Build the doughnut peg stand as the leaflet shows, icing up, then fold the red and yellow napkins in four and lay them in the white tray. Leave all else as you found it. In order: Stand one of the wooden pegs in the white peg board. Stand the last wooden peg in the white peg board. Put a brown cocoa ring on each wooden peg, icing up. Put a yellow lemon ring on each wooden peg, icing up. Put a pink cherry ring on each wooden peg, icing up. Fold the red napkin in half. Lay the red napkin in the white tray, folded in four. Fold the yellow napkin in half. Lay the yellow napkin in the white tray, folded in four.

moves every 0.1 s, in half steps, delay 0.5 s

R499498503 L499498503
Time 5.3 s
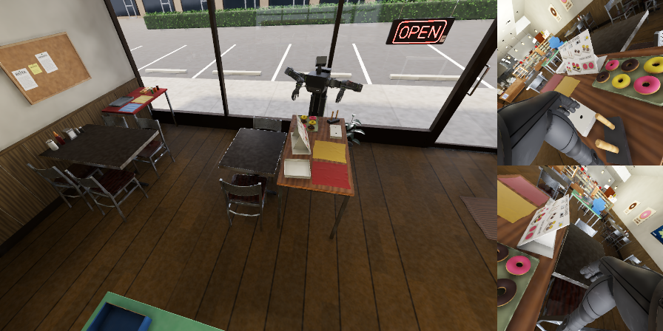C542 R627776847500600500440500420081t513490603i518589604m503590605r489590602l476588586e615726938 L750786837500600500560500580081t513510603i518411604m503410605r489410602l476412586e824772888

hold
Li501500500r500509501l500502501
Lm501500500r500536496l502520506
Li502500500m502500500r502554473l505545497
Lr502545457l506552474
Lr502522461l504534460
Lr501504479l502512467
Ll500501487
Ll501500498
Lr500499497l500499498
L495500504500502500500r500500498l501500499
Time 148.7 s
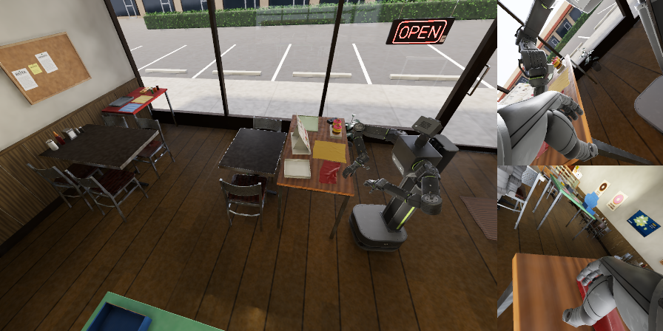C542 R700834566488599498409488460050t512508605i518570605m503571605r489571602l477573592e733767648 L723826523493599509484508402050t512492605i518430605m503430605r490429602l477427592e752760433

R552498484501488491500 L539518547492540497500
R541500489502490493500 L531512535495530498500
R527500492 L519506523497520499500
hold
L506502504
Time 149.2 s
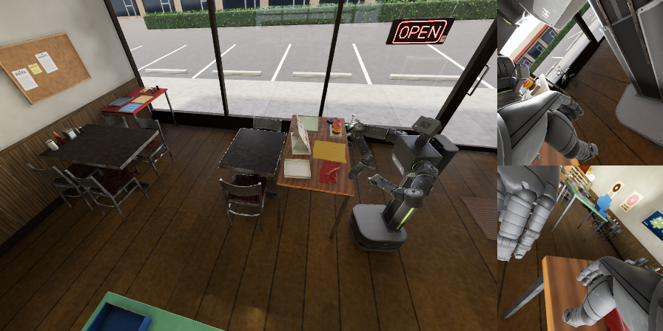C542 R712834561496600499413496451050t512508605i518570605m503571605r489571602l477573592e731765645 L733832534498600503451502413050t512492605i518430605m503430605r490429602l477427592e735760445

hold
hold
hold
hold
hold
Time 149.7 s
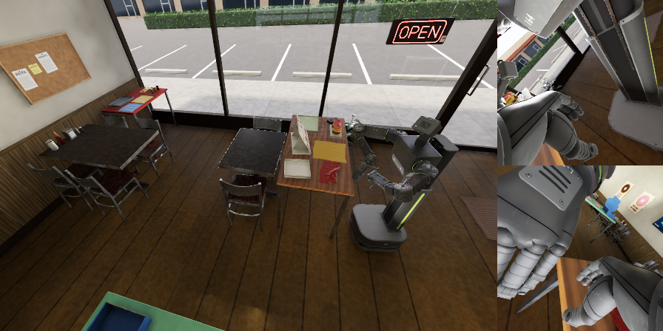C542 R718834559500600500416500446050t512508605i518570605m503571605r489571602l477573592e730765643 L738834540500600500436501423050t512492605i518430605m503430605r490429602l477427592e726760456

R503500503
Re499492498 L501500502
L501500504498500501500
hold
L503498501
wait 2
B501498501
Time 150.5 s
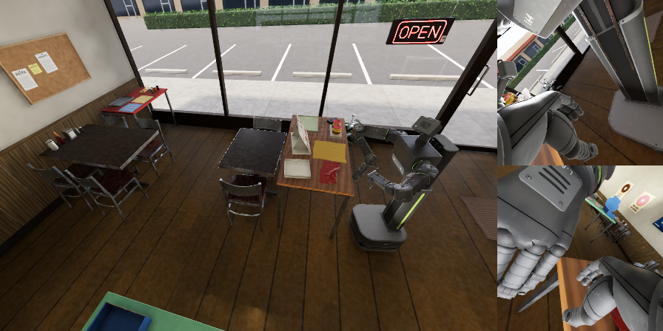C542 R718835560500600500416500446050t512508605i518570605m503571605r489571602l477573592e731765644 L738835540500600501436501423050t512492605i518430605m503430605r490429602l477427592e726761456

B505493504
B510485509
B516476514
B521468518
B525461522
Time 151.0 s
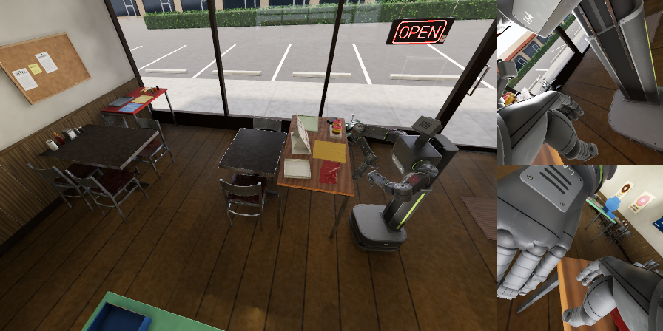C542 R718835560500600500416500446050t512508605i518570605m503571605r489571602l477573592e730764643 L738834540500600500436500423050t512492605i518430605m503430605r490429602l477427592e726760457

B529455525
B533451528
B536447530
B538444532
L501500502 B539443533
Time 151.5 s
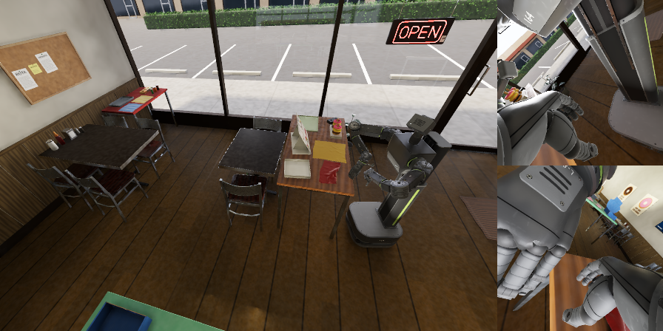C542 R711835567500600500418500442050t512508605i518570605m503571605r489571602l477573592e721764650 L732834548500600500440500420050t512492605i518430605m503430605r490429602l477427592e723760464

B539443533
B538443533
B537445532
B535448530
B532453527
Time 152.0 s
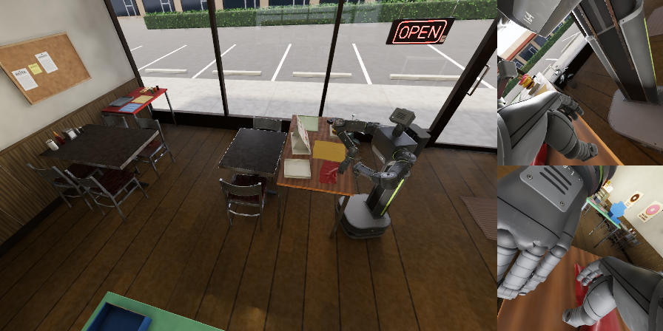C542 R693835585500600500425500434050t512508605i518570605m503571605r489571602l477573592e695764668 L715834569500600500449500414050t512492605i518430605m503430605r490429602l477427592e717760483

B528458524
B524464520
B519471517
B513479512
B508488507
